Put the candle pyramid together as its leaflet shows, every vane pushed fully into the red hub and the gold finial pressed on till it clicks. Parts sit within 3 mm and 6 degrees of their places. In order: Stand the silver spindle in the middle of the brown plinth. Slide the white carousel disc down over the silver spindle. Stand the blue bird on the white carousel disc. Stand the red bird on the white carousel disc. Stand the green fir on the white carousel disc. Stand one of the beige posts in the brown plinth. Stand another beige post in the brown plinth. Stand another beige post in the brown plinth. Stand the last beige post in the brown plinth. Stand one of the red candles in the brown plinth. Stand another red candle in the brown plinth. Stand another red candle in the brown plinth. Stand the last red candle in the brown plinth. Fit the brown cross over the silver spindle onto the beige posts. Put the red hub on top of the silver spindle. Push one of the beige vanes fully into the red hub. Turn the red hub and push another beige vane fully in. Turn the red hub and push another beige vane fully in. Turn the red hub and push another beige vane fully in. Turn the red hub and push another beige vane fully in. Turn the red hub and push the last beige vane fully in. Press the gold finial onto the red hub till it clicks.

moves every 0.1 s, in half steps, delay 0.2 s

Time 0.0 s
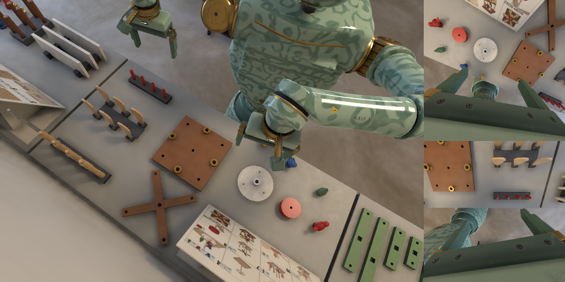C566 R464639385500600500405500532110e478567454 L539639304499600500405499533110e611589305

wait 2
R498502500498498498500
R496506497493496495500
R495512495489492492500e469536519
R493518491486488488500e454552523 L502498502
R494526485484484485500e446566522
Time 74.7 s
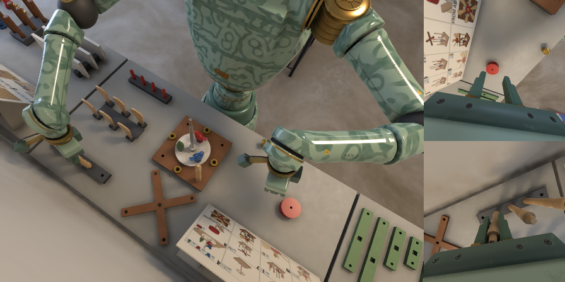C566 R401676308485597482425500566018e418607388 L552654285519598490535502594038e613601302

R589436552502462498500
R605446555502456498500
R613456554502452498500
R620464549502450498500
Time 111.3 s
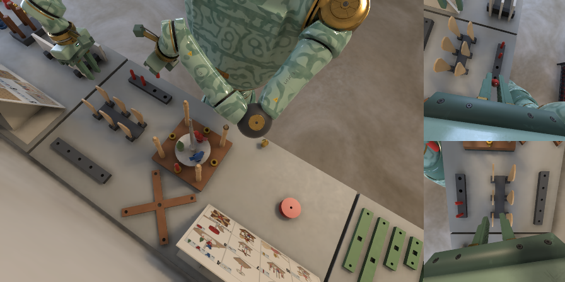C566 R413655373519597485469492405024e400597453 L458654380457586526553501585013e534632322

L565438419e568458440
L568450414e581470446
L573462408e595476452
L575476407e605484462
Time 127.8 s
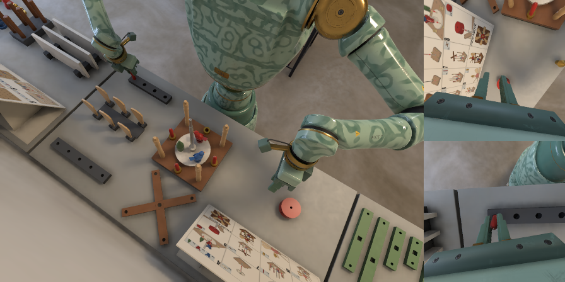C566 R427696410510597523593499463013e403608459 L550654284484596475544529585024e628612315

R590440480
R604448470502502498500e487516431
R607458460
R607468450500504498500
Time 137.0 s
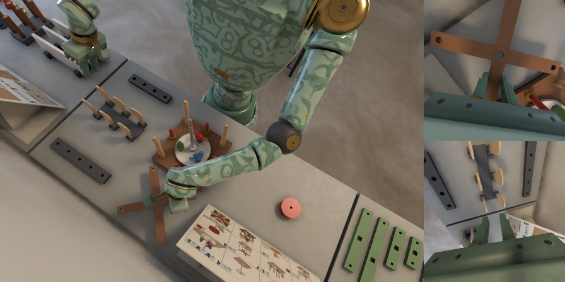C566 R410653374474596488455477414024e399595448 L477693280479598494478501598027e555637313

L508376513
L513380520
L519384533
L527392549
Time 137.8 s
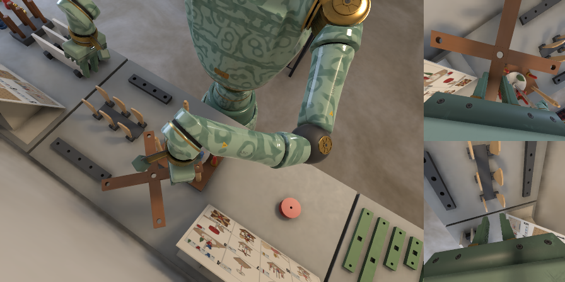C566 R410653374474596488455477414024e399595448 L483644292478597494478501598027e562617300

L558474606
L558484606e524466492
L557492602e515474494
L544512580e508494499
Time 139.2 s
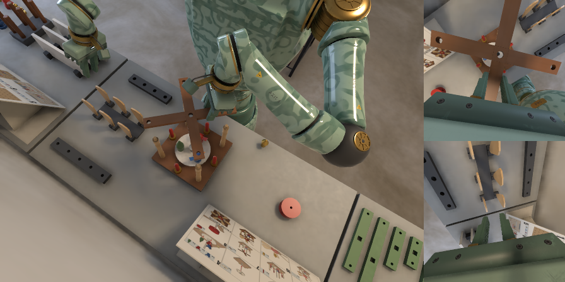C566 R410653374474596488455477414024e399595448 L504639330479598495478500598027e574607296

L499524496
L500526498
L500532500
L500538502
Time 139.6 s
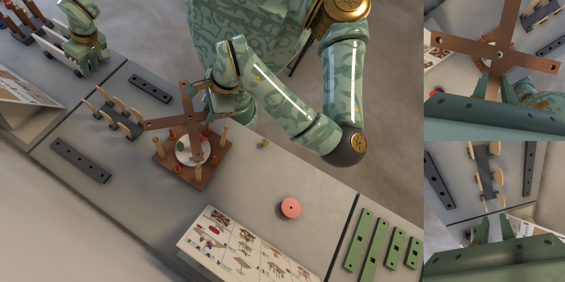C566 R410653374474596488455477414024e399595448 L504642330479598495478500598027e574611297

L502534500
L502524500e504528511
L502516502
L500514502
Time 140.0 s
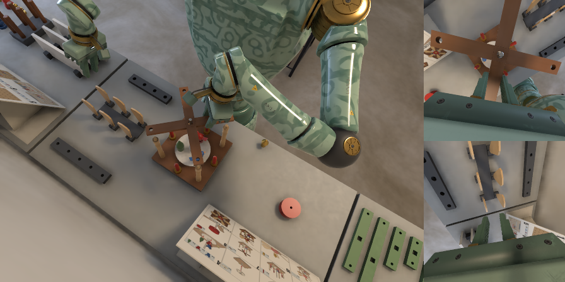C566 R410653374474596488455477414024e399595448 L504650329479598495478500598027e576617298

L500510500
L500506500
hold
L500500500
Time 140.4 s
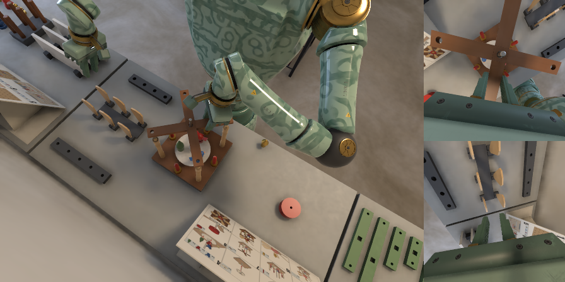C566 R410653374474596488455477414024e399595448 L504653330479598495478500598027e576620300

hold
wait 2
L502514502
L502528500
L502530500
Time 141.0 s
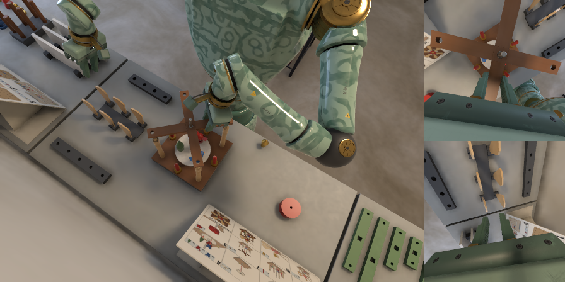C566 R410653374474596488455477414024e399595448 L504654329479598495478500598027e576621300

L500522500
L500516500
L500512502
L502512502
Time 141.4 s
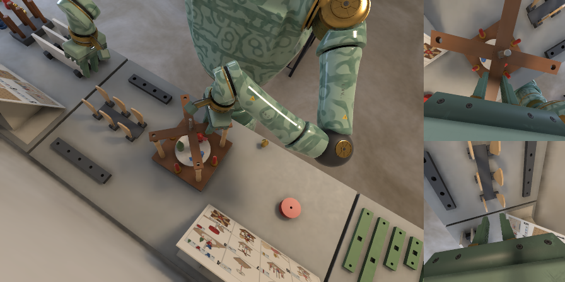C566 R410653374474596488455477414024e399595448 L504660329479598495478500598027e578625302

L502512500
L500512500
L500512500
L500508502
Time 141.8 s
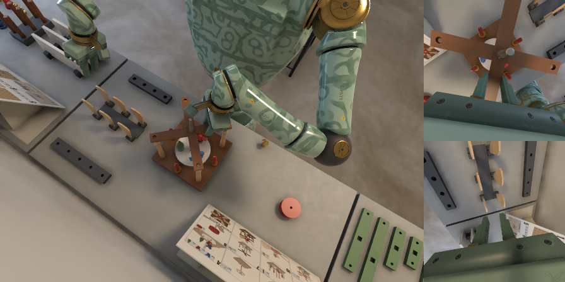C566 R410653374474596488455477414024e399595448 L504663329479598495478501598027e579628303

L500502500
hold
hold
L502500500500500500511
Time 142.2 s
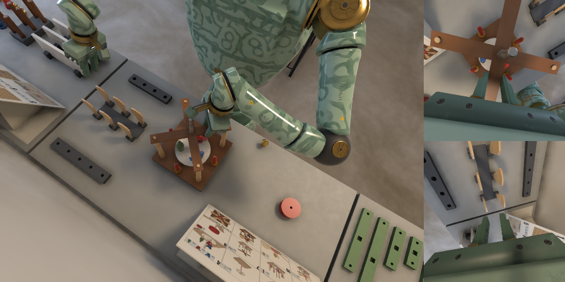C566 R410653374474596488455477414024e399595448 L504665329479598495478501598027e579629304

hold
hold
hold
L502488500
L506470503e495482491
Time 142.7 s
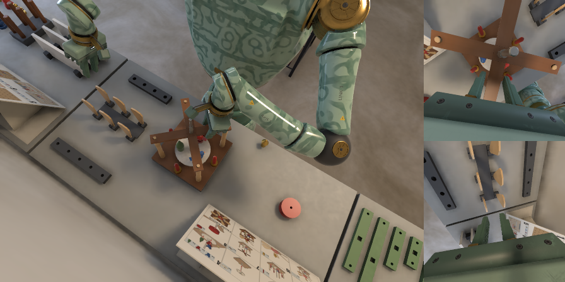C566 R410653374474596488455477414024e399595448 L504665329479598495478501598038e579629304

L515452496e502466484
L525438482500500498500e516450478
L535454455501500496500e541458484
L547494422501498494500e569488501
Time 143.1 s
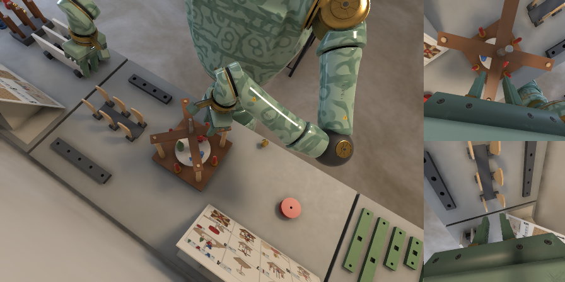C566 R410653374474596488455477414024e399595448 L505661330479598495478500598038e579625302

R502500500 L556528401503498492500e583510515
L562544400503498492500e581516523
L567552407501496492540e575516526
L574554416499496492540
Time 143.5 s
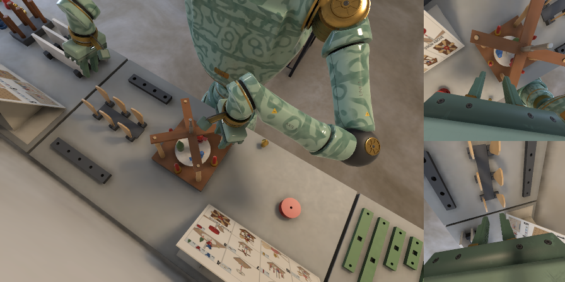C566 R410653374474596488455477414024e399595448 L513655317482598495477500597038e592621301

L581554422499498492540
L586552426499498494517
L594550432501498494500
L601548439501498492500
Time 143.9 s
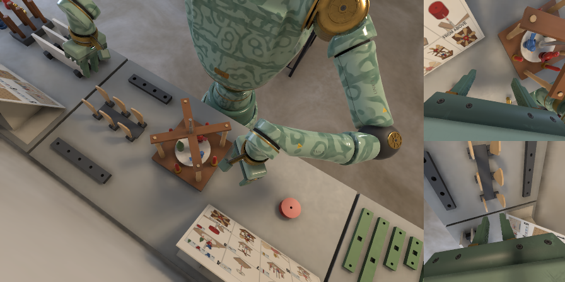C566 R410654374474596488455477414024e399595448 L528666298487599497476500597078e608623307

L603546447501496492500
L608544456499496492500
L609548466499498492500
L609554475501498494500
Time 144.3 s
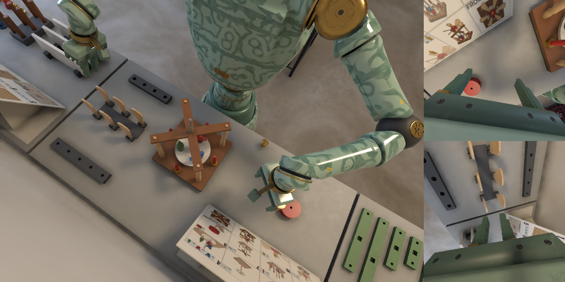C566 R410653374474596488455477414024e399595448 L552678282493600498474500597094e621620313

L592558482501498494500
L564556490501498496500
L535544495
L512524500
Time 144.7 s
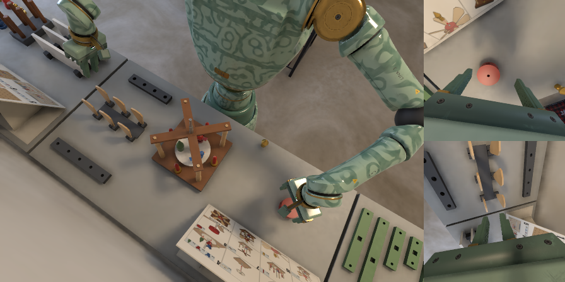C566 R410653374474596488455477414024e399595448 L574689276498600499472501596094e631616319

L502508500
hold
hold
hold
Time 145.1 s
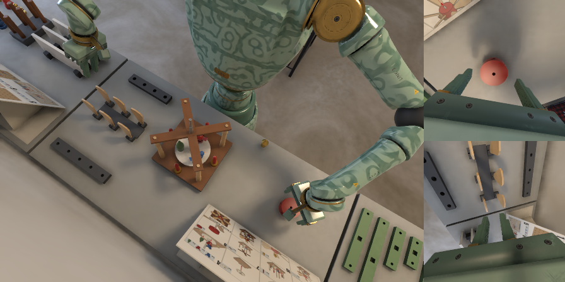C566 R410653374474596488455477414024e399595448 L578696275499600499472501596094e631617320

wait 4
L500500502
hold
hold
hold
L500514500500500498500
L500532500
L500542500
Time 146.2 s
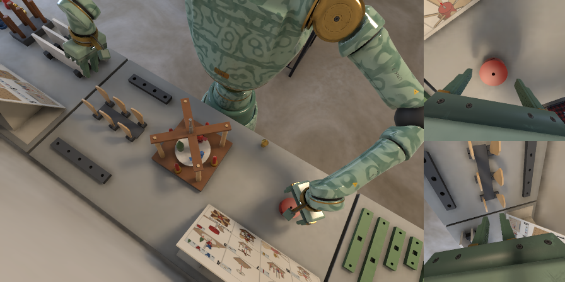C566 R410653374474596488455477414024e399595448 L578696276499600499472501596094e631617320

L500540500
L502532500
L500524500
L500512500
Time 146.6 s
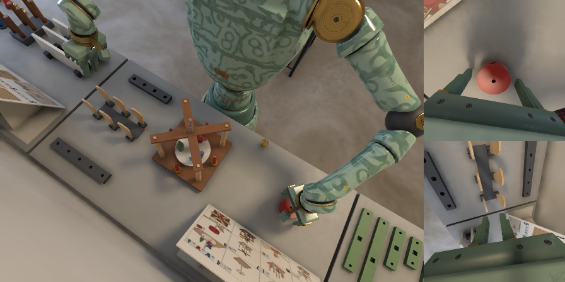C566 R410653374474596488455477414024e399595448 L578704275500600499472500596094e629622320

hold
hold
L500498500500500498460
L500500500500500498460
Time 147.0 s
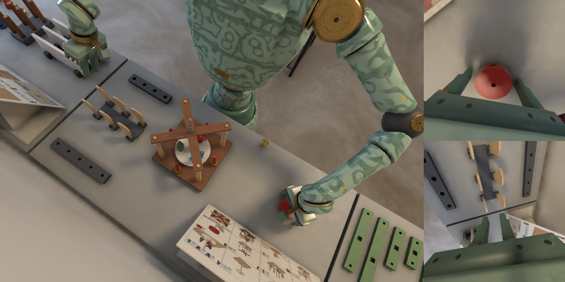C566 R410653374474596488455477414024e399595448 L578707275500600499472501596094e628624320

L500500500500500500460
L502500500500500500490
L502500500500500500490
L500500500500500500490
hold
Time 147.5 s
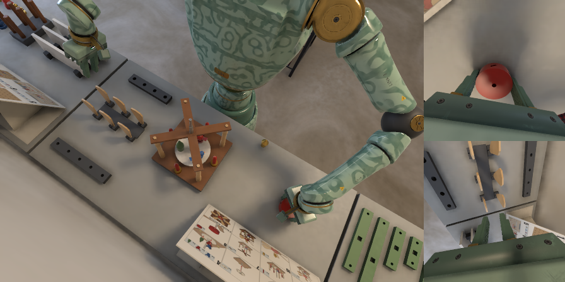C566 R410653374474596488455477414024e399595448 L578707275501600499472501596068e628624320

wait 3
L498476502
L489450506
L459430516500500502500
L431420530500502502500
L413418537
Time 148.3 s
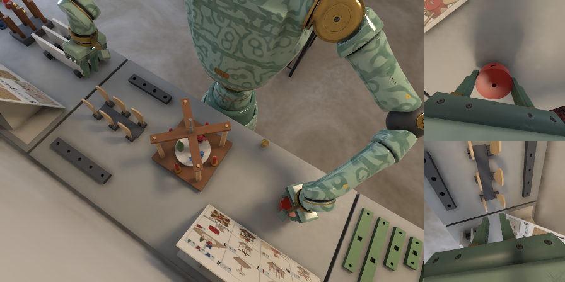C566 R410653373474596488455477414024e399595448 L576700276500600499472501596068e629621320

L407422540
L403426539502502500500
L399428539
L399428539500504500500
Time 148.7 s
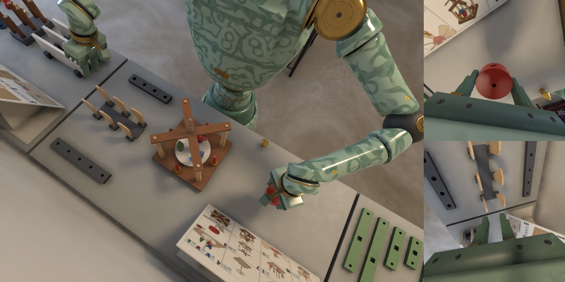C566 R410653374474596488455477414024e399595448 L558683284500600499473501596068e625620315

L399428539
L399428537
L401426535502502500500
L404424533e401472462
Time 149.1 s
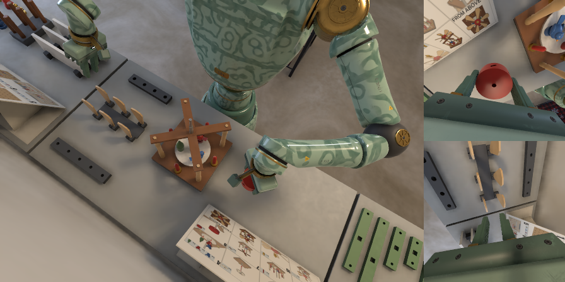C566 R410653374474596488455477414024e399595448 L536668292500600499475501597068e609621307

L404424533500502500500
L403424535500504500500
L405424538
L406428544
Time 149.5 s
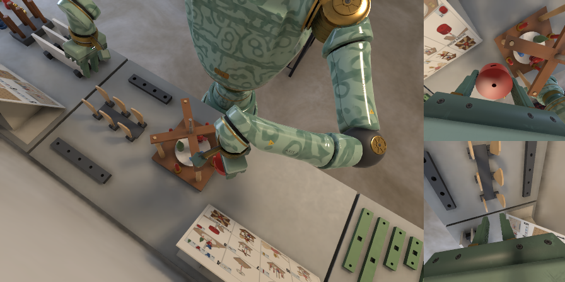C566 R410653374474596488455477414024e399595448 L515652299500600499476501597068e588615298

L409436549500502502500e402452503
L429460552
L452484549
L477498533
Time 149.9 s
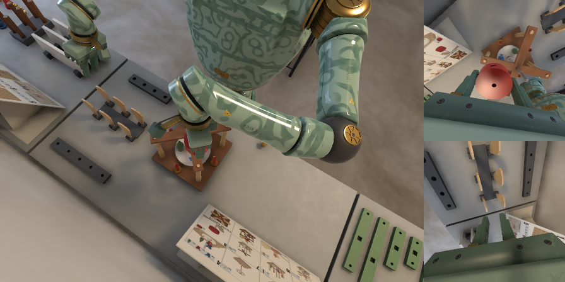C566 R410653374474596488455477414024e399595448 L495638309500600499478501597068e566602296

L494502515
hold
hold
hold
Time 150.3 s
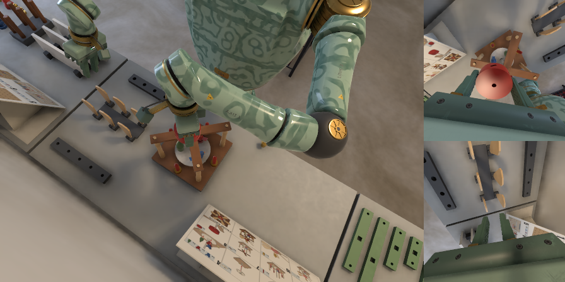C566 R410653374474596488455477414024e399595448 L490637315499600499478501597068e558600298

hold
L502500500
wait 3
L501500518
L505502535500500498500
L505504547
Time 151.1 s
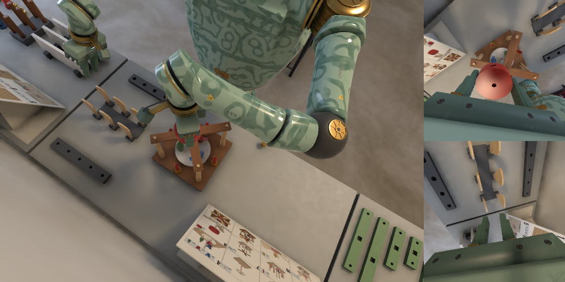C566 R410653374474596488455477414024e399595448 L490637315499600499478501597068e558600298

L504504549e487504504
L504508537502500498500
L503510523
L500512510
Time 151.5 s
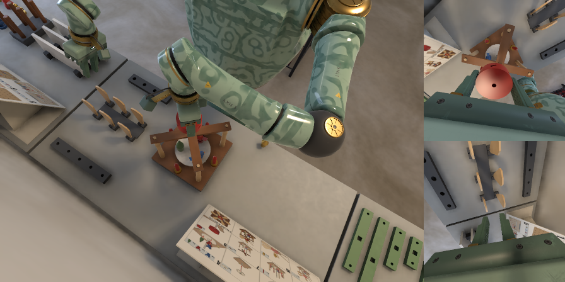C566 R410653374474596488455477414024e399595448 L491639324500600499478501597068e556600298

L501510504
L502508502
L500508500
hold
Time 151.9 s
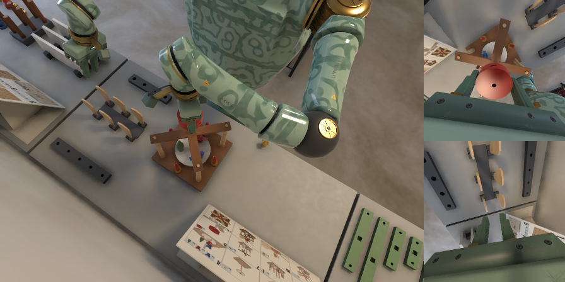C566 R410653374474596488455477414024e399595448 L491641327501600500478500597068e555602299

hold
hold
L502514500
L502528500
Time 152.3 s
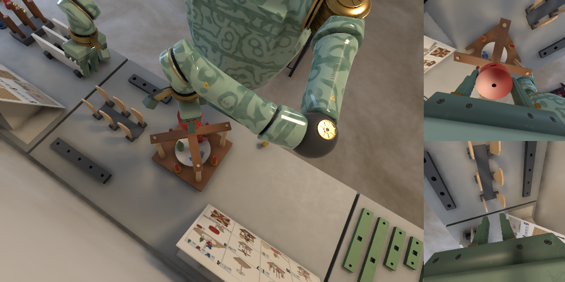C566 R410653374474596488455477414024e399595448 L491642327501600500478500597068e555603299

L502530500
L500522502
L500518502
L502514502
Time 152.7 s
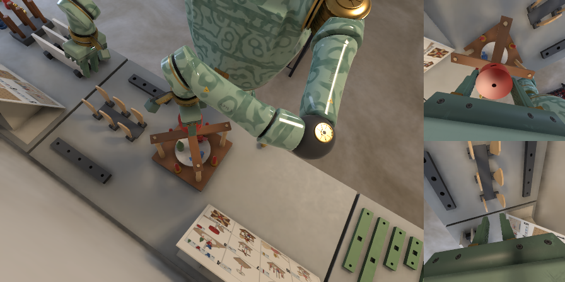C566 R410653374474596488455477414024e399595448 L491647327501600500478500598068e556606299

L502512500
L500510500
L500506500
hold
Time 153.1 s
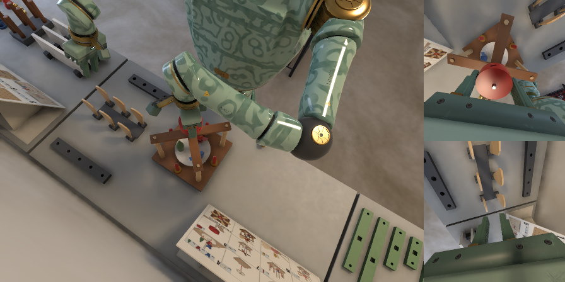C566 R410653374474596488455477414024e399595448 L491651327501600500478500597068e556609300

hold
hold
hold
L502500500
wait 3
R518510491501500496500 L502500500500500500510
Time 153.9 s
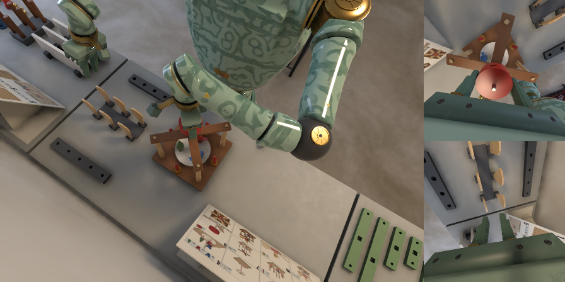C566 R410653374474596488455477414024e399595448 L491651327501600500478500597068e557610300

R540522480504502490500 L502498500
R564534464506504485500 L500486500
R582542452507504481500 L500472500500498500500e496484497
R594544446507504479500 L500472500500482500500
